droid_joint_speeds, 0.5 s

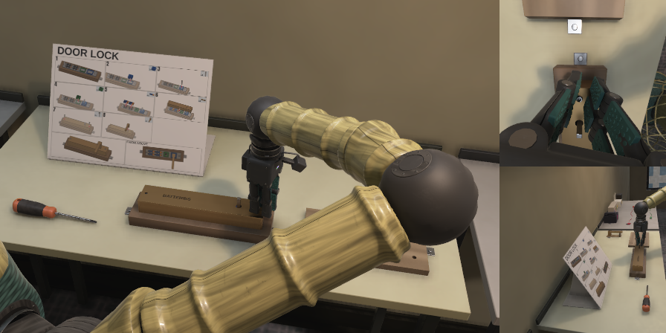R joints 146 52 30 117 -67 -69 142, 637 -347 87, 0 -2 -100, -99 15 0, 16. Torso joints 519. Base. Camera -261 -536 910, 76 19 -62, 28 -96 5

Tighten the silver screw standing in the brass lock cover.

[-0.17, 0.10, 0.25, -0.03, -0.13, -0.13, -1.92, 0.86, -0.002, 0.000, 0.000, 0.000]
